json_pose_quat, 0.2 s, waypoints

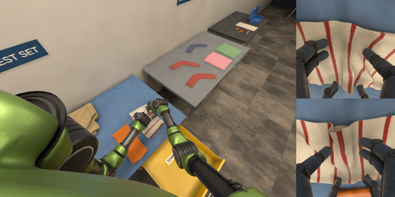R 529 156 840, -9 5 -99, -47 -88 0, 48, tips 0 -33 146, 12 32 147, -12 32 147. L 424 201 832, 9 -8 -99, 51 86 -2, 60, tips 0 39 146, 12 -38 147, -12 -38 146. Base. Head 20 55. Camera 101 26 1713, 54 20 -82, 34 -94 0
{"right": {"position": [0.529, 0.156, 0.840], "rotation": [0.012, -0.969, 0.241, 0.050], "gripper": 0.048, "thumb": [0.000, -0.033, 0.146], "index": [0.012, 0.032, 0.147], "middle": [-0.012, 0.032, 0.147]}, "left": {"position": [0.424, 0.201, 0.832], "rotation": [0.051, 0.266, 0.962, -0.025], "gripper": 0.060, "thumb": [0.000, 0.039, 0.146], "index": [0.012, -0.038, 0.147], "middle": [-0.012, -0.038, 0.146]}, "base": [0.000, 0.000, 0.000], "head": [0.349, 0.959]}

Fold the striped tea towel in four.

{"right": {"position": [0.528, 0.156, 0.837]}, "left": {"position": [0.424, 0.203, 0.831], "rotation": [0.048, 0.262, 0.964, -0.022], "gripper": 0.059, "thumb": [0.000, 0.038, 0.146], "index": [0.012, -0.037, 0.147], "middle": [-0.012, -0.037, 0.146]}}
